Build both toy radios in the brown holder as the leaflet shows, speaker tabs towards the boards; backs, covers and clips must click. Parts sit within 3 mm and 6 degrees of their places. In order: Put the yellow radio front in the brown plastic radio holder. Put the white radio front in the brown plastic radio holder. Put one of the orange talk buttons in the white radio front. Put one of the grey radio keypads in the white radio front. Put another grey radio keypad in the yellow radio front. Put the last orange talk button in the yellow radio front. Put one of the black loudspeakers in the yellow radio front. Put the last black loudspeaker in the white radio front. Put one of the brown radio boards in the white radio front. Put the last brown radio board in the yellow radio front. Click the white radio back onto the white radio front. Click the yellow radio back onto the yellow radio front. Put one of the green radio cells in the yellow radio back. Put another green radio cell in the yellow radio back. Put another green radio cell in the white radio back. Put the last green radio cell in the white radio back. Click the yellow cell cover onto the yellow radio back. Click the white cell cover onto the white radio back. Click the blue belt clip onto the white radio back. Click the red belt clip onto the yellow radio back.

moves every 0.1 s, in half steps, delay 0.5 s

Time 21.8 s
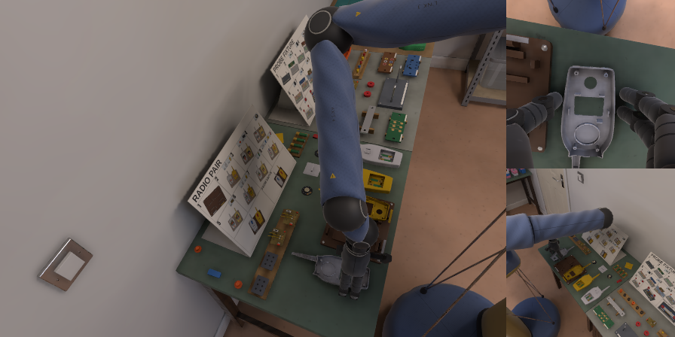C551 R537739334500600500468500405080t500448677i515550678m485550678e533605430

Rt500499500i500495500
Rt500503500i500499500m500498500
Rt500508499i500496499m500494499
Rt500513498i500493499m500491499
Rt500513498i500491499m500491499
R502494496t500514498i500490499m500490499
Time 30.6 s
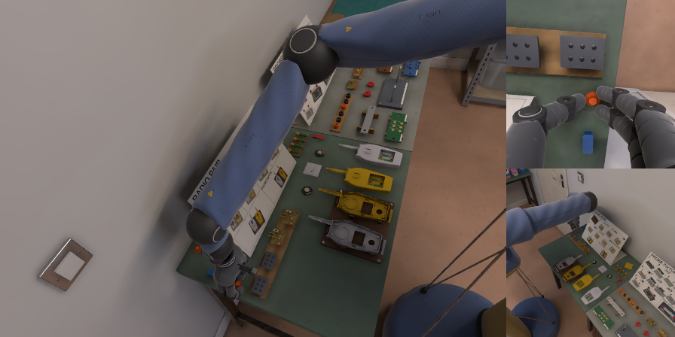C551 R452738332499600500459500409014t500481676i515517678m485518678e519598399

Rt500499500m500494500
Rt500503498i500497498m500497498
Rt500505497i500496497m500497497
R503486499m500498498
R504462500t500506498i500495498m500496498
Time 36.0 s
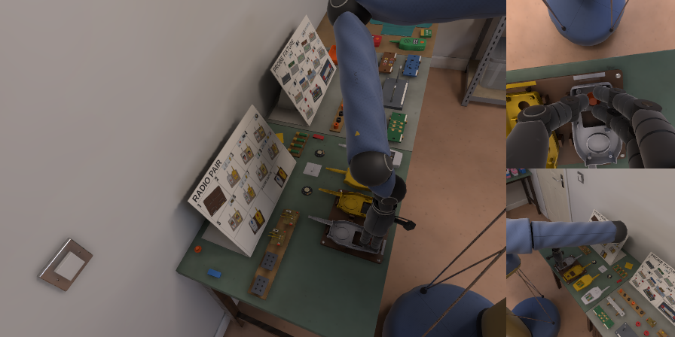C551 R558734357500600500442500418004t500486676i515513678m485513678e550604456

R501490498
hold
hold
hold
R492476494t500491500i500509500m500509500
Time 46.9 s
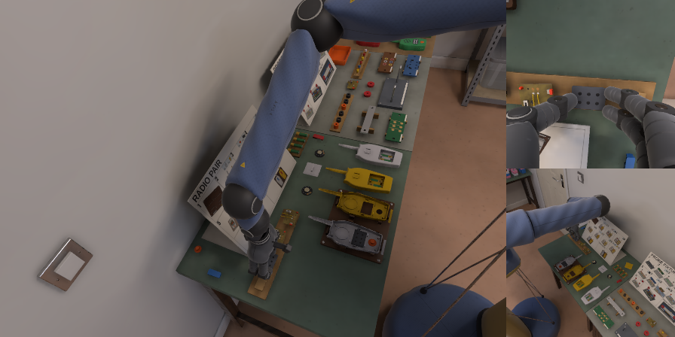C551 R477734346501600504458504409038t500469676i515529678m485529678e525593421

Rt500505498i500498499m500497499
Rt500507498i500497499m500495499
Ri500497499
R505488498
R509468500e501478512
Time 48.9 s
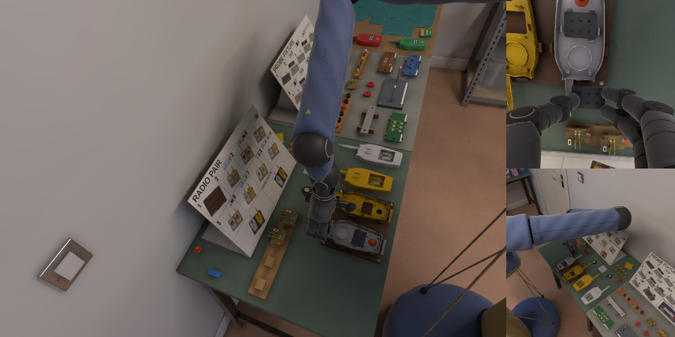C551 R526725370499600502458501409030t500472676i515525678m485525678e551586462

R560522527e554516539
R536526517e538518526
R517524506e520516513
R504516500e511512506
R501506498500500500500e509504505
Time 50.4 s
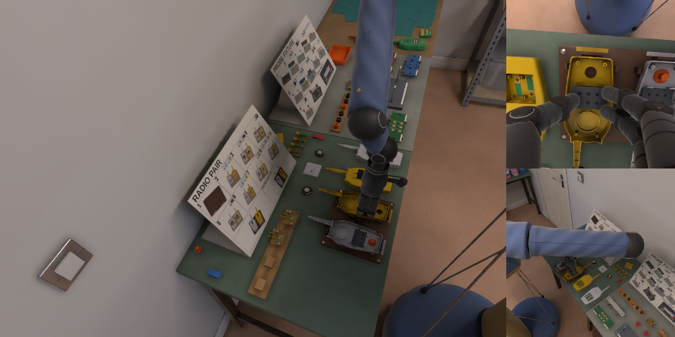C551 R560732387499600500458500409030t500472676i515525678m485525678e574592480

Rt500502500i500500499m500500499
Rt500499500i500502500m500502500
Rt500498500i500503500m500503500
Rt500497500i500503501m500503500
Rt500498500
R501496498m500501500
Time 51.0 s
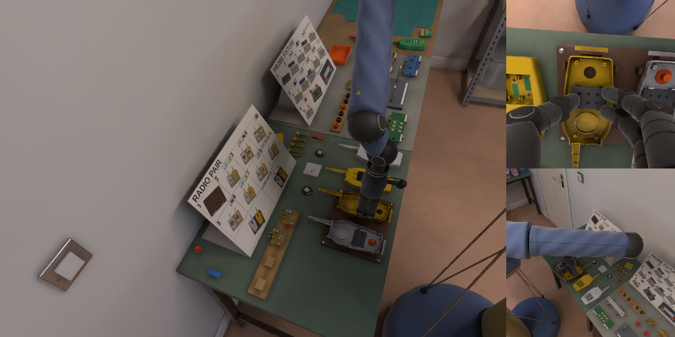C551 R560733387499600501459500409030t500472676i515525678m485525678e573593480

R501492498
R501486498
R502482496
R502484496
R501488498
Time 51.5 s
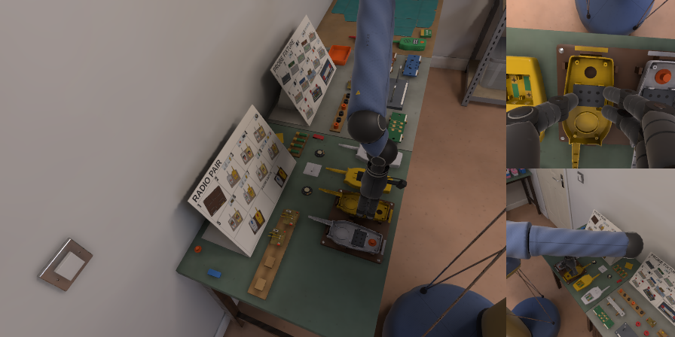C551 R560733387499600501459500409036t500470676i515528678m485528678e573593480

R500492500
hold
hold
hold
R497472494t500508500i500491500m500492500
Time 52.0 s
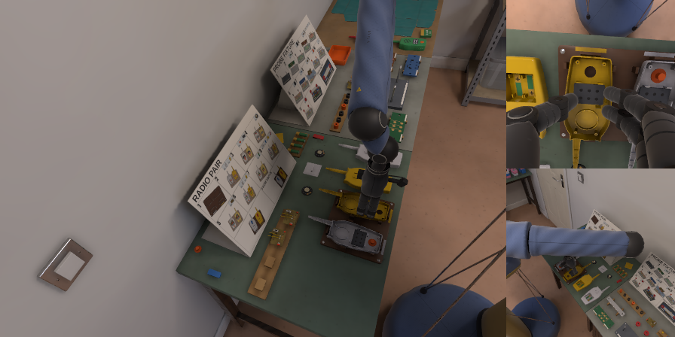C551 R560730387499600501459500409036t500470676i515528678m485528678e573591480

R486450488t500501500i500499500m500499500
R454446467502500501500t500504499i500496499m500497499e456462477
R421460448503498499500t500505500i500494500m500496500e423468449
R395476432503496499500t500504500i500495500m500496500e406478424
R386490428504496500500t500504501i500495500m500497501
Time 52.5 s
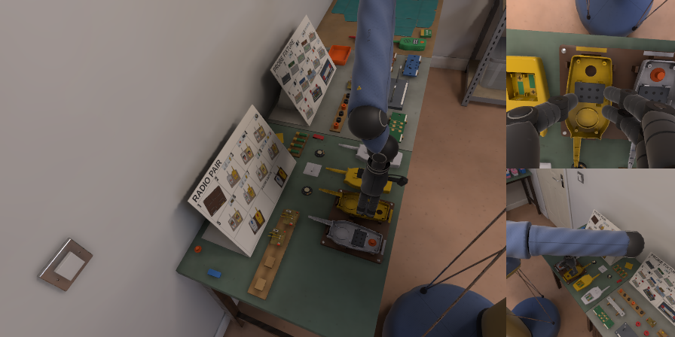C551 R560728387499600501459500409033t500471676i515527678m485527678e573590480

R384496424504496500500t500504500m500496500
R387496426504494500500t500501500m500499500
R387496426504494502500t500504499i500496499m500497499e425498410
R387496426504494502500t500501500i500499500m500499500e430494410
R386496425504496502500t500504499i500498499m500498499e435496408
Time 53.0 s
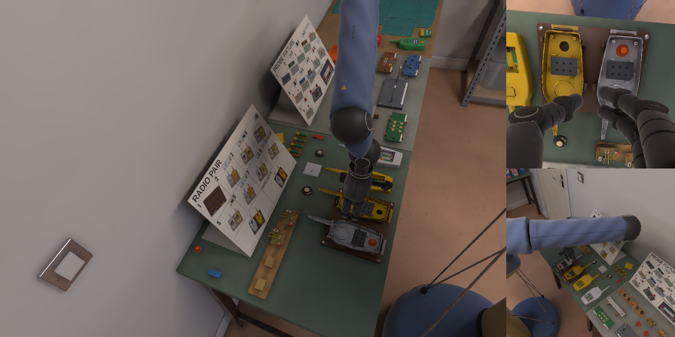C551 R542720376499600502460501408021t500477676i515520678m485522678e559583471

R385496427504496502500t500500501i500501501m500499501
R385498427504494502500t500501500i500499500m500499500
R385498427505494503500t500499501i500501501m500499501
R385498427505494503500t500499500i500501500e451502394
R386498430504494502500e455496391
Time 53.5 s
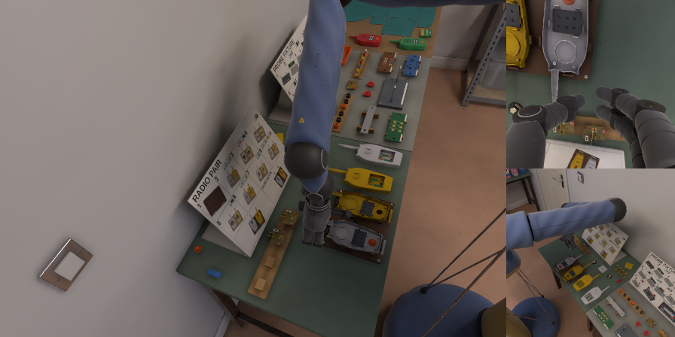C551 R509719355499600506465505407013t500482676i515516677m485519677e534582441

R380498440504494502500
R376502456504496505500
R372506481504496505500
R369508504504494505500e481512411
R371510528e485516420
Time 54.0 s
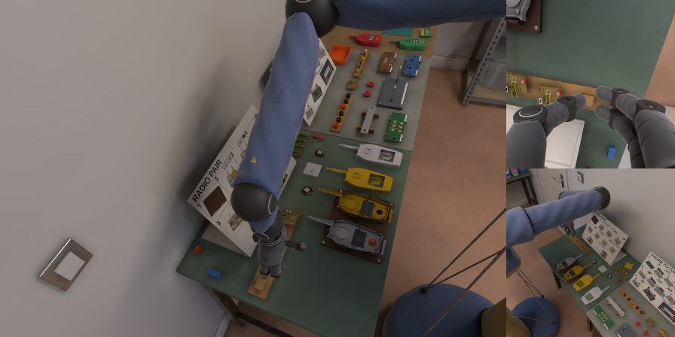C551 R478720337500600510469509405014t500481677i515517678m485517678e520582413

R374512543503496504500e489520420
R383518557503496504500
R391520563
R417528574e503548429
R443532581
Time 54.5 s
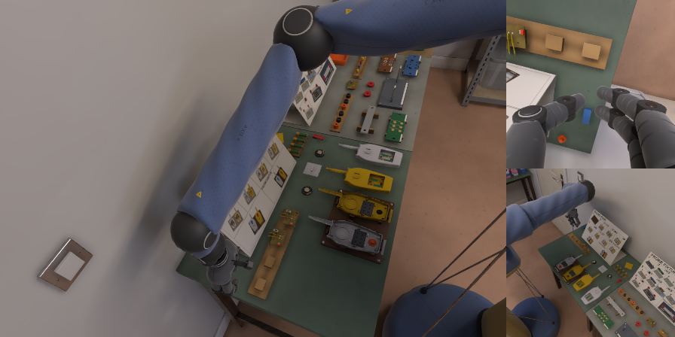C551 R444721333499599513473512404014t500481677i515518678m485517678e514585389

R471534577
R493528566
R503520547
R505512530
R505504512
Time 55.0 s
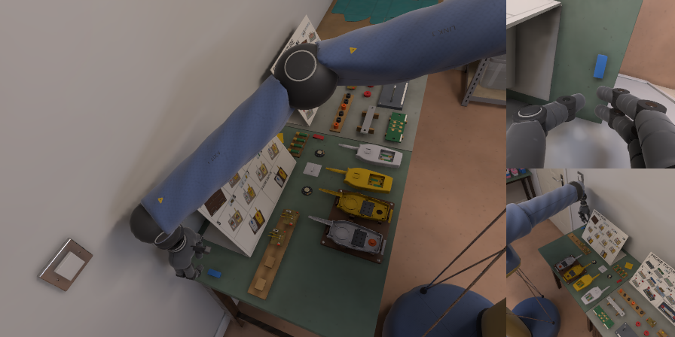C551 R419728350499599513475512404014t500481677i515518678m485517678e514594371

hold
hold
hold
hold
hold
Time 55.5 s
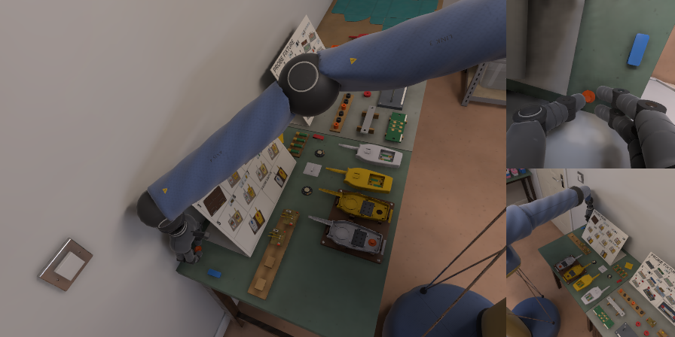C551 R418733361497599513475512404014t500481677i515518678m485517678e515598375

R506496501
hold
hold
hold
R499506506
R495516513
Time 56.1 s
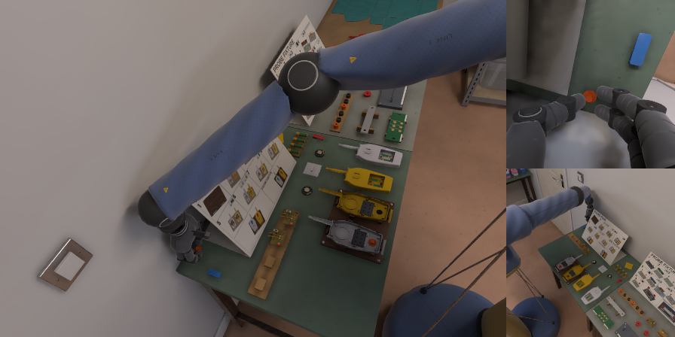C551 R418733361497599514475513404014t500481677i515518678m485517678e515597376

R497520510
R501518503
R504510500
hold
hold
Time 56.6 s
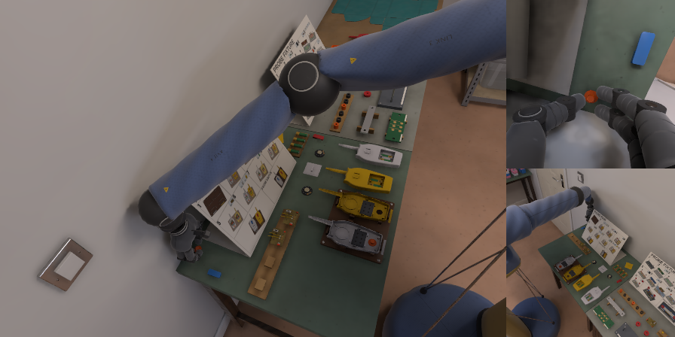C551 R417735363497599514475512404014t500481677i515518678m485517678e515600374

hold
hold
Rt500501500i500499500m500498500
Rt500504499i500497499m500496499
Rt500501500i500499500m500499500
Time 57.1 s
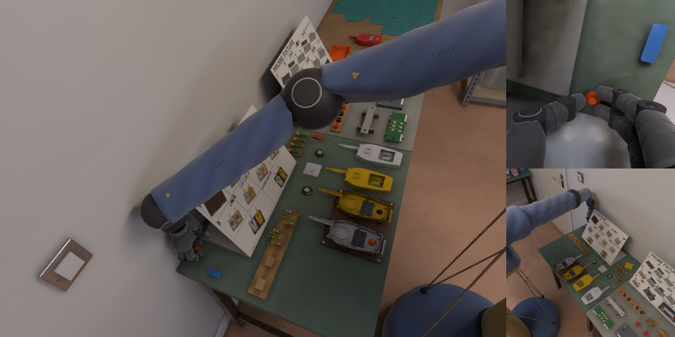C551 R416738363497599514475512404014t500481677i515518678m485517678e516603371

Rt500503499i500498499m500497499
Rt500502500i500498500m500499500
Rt500501500i500499500
Rt500502499i500498500m500498499
Rt500500501i500501500m500499500
Rt500502499i500499499m500498499
Ri500499500
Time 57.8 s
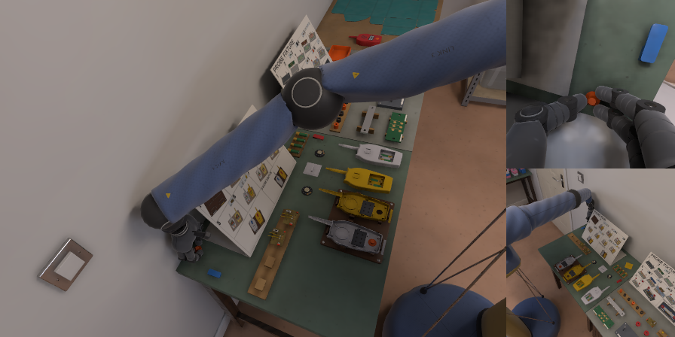C551 R416738363497599514475513404010t500483676i515516678m485515678e516603371

R506496497t500503499i500498500m500498500
R506496492498500499500
R506496488494500499500
R507498481492500498500
R507498479492500498500i500499500m500498499
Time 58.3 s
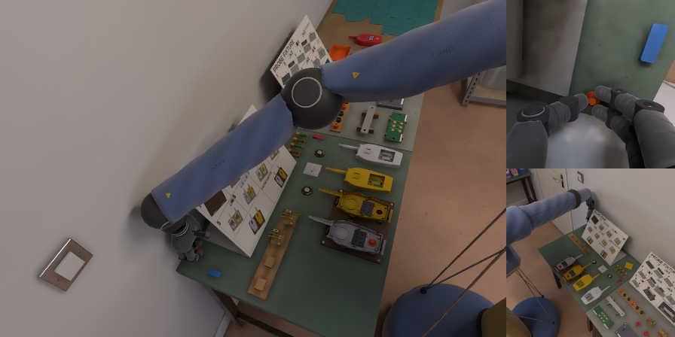C551 R416738363497599514475513404006t500485676i515515677m485513677e516603371

R506498471492500498500
R506496471491500500500
R508496471491500500500
R507496479492500498500
R507498477492500498500
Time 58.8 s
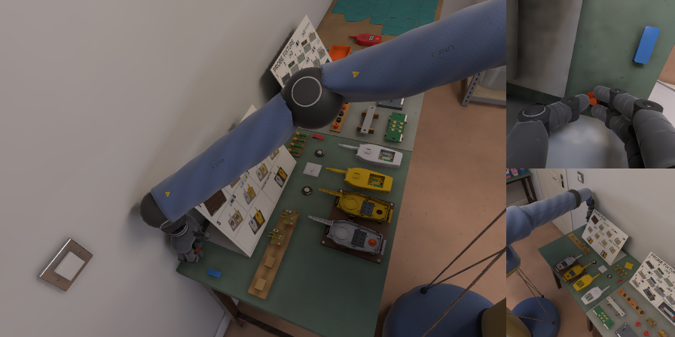C551 R417738361498599510475509404003t500487675i515513677m485512678e516603371

R506496483494500499500
R506496492
hold
R506496497
hold
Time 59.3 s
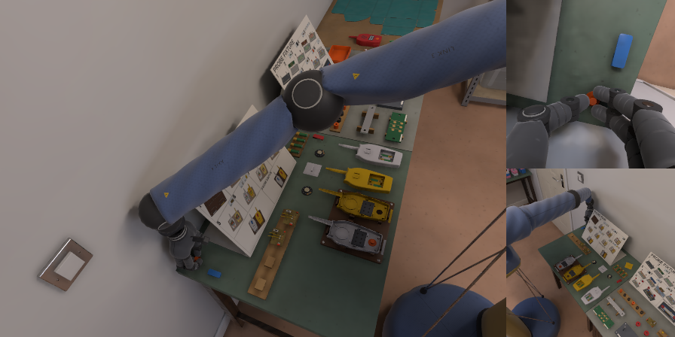C551 R417738354500600502475502403003t500487676i515513677m485512677e517605368

hold
hold
hold
R509496500
R510496498
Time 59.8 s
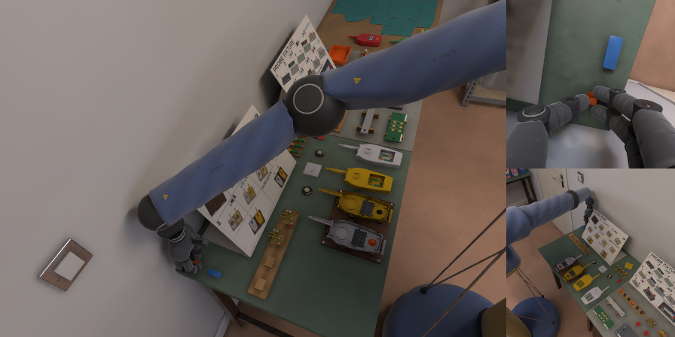C551 R417738352500600500475500403003t500487676i515513677m485512677e517605368

hold
R510496498
hold
hold
hold
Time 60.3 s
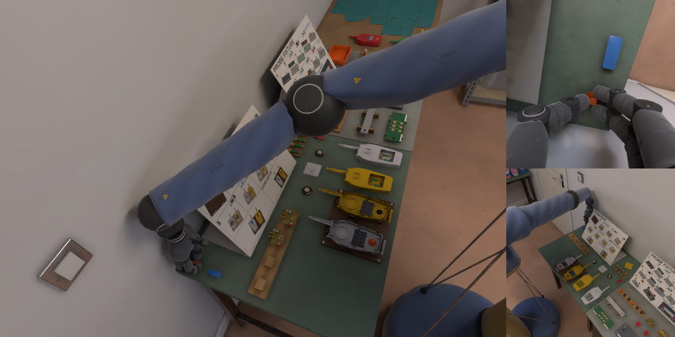C551 R417738352500600500475500403003t500487676i515513677m485512677e517605368

hold
R505492498
R508472497
R514450494
R536442483
R557444469
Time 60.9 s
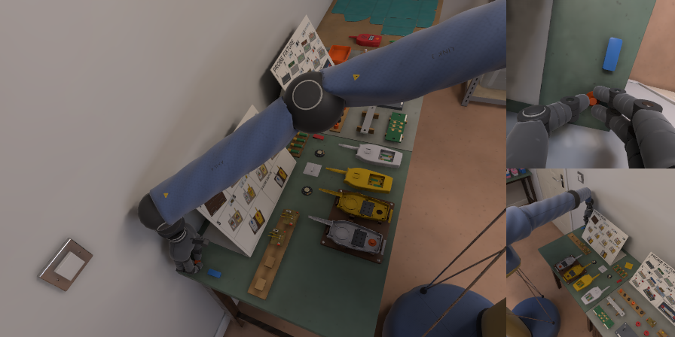C551 R417738352500600500475500403003t500487676i515513677m485512677e517604369

R578456453
R597476438
R610492426
R614498424
R615498429
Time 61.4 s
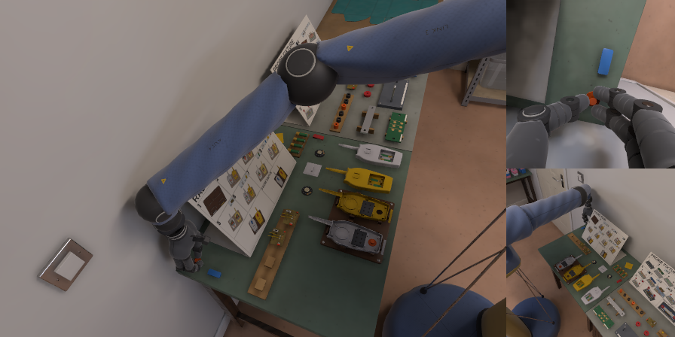C551 R423728348499600500475500403003t500487676i515513677m485512677e515593386

R620500438499502497500
R625498459499504497500e515512541
R628498487499506497500e522510558
R626500522499510497500e531512579
R622500547499512497500e537510589
